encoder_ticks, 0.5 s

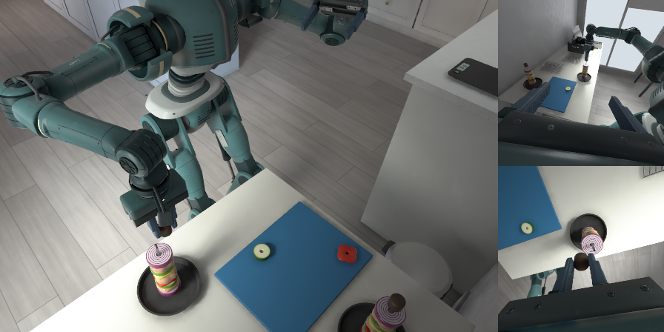R joints 121 77 -118 93 -83 92 23, 424 -475 235, 0 1 -100, -16 -99 -1, 27. L joints 55 39 -16 116 -71 80 -24, 403 98 436, 11 -93 -36, -99 -7 -12, 110. Torso joints 417. Base. Camera 829 -681 853, -45 52 -72, 75 66 0
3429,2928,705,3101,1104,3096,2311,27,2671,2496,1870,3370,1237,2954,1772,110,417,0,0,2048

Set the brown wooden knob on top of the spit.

3438,2979,712,3109,1078,3124,2300,0,2672,2496,1870,3370,1236,2954,1772,110,417,0,0,2048
